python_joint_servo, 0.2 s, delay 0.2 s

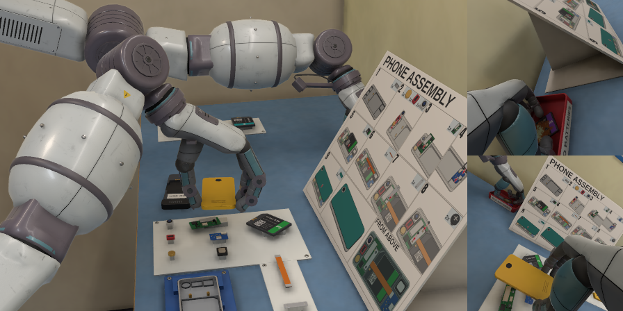R joints 60 23 -44 117 13 -101 52, 679 -37 88, -1 0 -100, 100 -8 -1, 52, tips 21 20 153, 30 93 155, 6 94 154. L joints 89 10 -17 24 51 -63 -68, 1019 220 6, 11 5 -99, -57 82 -3, 24, tips 24 -27 133, 25 -89 135, 9 -54 92. Torso joints 457. Base. Camera 634 -887 527, 8 91 -40, 99 -10 -4
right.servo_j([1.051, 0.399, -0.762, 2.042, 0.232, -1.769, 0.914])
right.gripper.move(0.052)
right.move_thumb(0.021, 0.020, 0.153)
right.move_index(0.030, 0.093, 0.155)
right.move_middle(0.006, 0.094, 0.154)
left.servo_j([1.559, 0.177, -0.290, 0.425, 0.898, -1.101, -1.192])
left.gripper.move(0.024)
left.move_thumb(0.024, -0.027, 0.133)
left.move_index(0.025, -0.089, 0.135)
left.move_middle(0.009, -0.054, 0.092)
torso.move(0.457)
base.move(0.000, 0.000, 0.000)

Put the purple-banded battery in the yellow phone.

right.gripper.move(0.038)
right.move_thumb(0.022, 0.027, 0.152)
right.move_index(0.030, 0.088, 0.154)
right.move_middle(0.006, 0.092, 0.154)
left.servo_j([1.541, 0.200, -0.295, 0.546, 0.882, -1.171, -1.117])
left.move_index(0.025, -0.090, 0.135)
